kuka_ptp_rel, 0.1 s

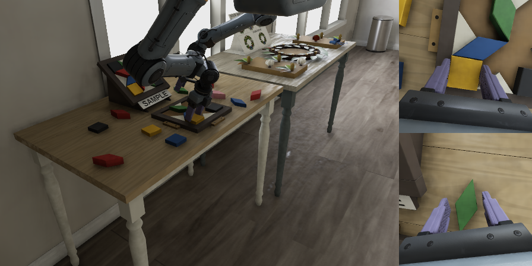R joints 43 24 -65 56 -34 -26 -114, 621 -176 32, 42 17 -89, 38 -93 0, 60. L joints 31 27 -85 103 -42 -73 -51, 322 54 44, 37 3 -93, 6 -100 0, 56. Torso joints 578. Base. Camera -481 926 603, 58 -66 -48, -76 -65 -2

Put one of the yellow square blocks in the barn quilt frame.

R: PTP_REL {A1 -0.03, A2 0.01, A3 -0.04, A4 -0.11, A5 0.09, A6 0.11, A7 -0.07}
L: PTP_REL {A1 0.07, A2 -0.05, A3 -0.06, A4 -0.13, A5 0.11, A6 0.10, A7 -0.07}
L: GRIP(46.0)
